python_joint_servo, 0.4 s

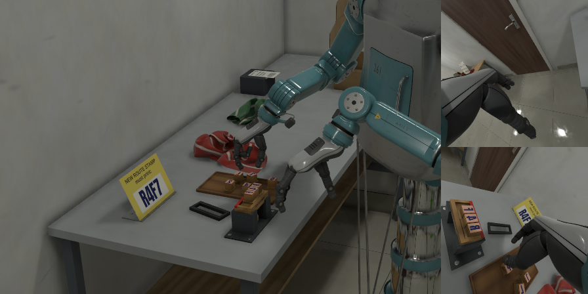R joints -6 45 -22 121 7 -68 53, 370 -304 126, 0 -1 -100, 98 -21 0, 19, tips 15 23 124, 15 71 125, 6 43 74. L joints 33 50 -36 127 33 -88 50, 438 243 286, 0 0 -100, -100 0 0, 96, tips 15 12 123, 21 -106 124, 4 -106 125. Torso joints 441. Base. Camera 998 1490 984, -27 -88 -39, -95 31 -5
right.servo_j([-0.103, 0.779, -0.379, 2.111, 0.123, -1.184, 0.933])
right.gripper.move(0.019)
right.move_thumb(0.015, 0.023, 0.124)
right.move_index(0.015, 0.071, 0.125)
right.move_middle(0.006, 0.043, 0.074)
left.servo_j([0.580, 0.875, -0.632, 2.225, 0.584, -1.530, 0.876])
left.gripper.move(0.096)
left.move_thumb(0.015, 0.012, 0.123)
left.move_index(0.021, -0.106, 0.124)
left.move_middle(0.004, -0.106, 0.125)
torso.move(0.441)
base.move(0.000, 0.000, 0.000)

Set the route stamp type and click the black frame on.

right.servo_j([-0.381, 1.301, -0.293, 1.956, 0.556, -0.452, 0.649])
left.servo_j([0.579, 0.874, -0.634, 2.223, 0.581, -1.528, 0.876])
torso.move(0.442)
